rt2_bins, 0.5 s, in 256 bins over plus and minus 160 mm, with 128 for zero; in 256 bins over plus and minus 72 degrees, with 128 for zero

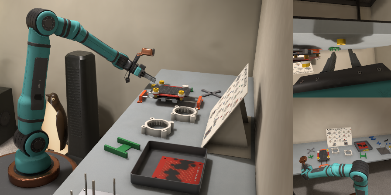R 760 231 46, 83 -30 -47, 26 95 -16, 39. Base. Camera 226 -1702 687, 23 91 -35, 97 -24 2

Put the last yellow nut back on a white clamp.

0 130 128 136 133 160 142 164 128 128 128
